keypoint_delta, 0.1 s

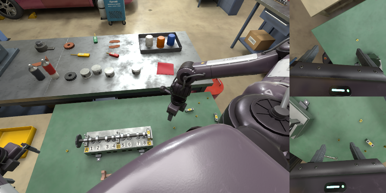R 154 634 346, 0 100 -1, 55 1 84, 69. L -497 610 91, 0 100 0, 41 0 91, 110. Base. Head -36 54. Camera 792, 0 81 59, 100 0 0

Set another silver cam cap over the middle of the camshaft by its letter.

R530511521490500511512499494 L500500500 B500500500
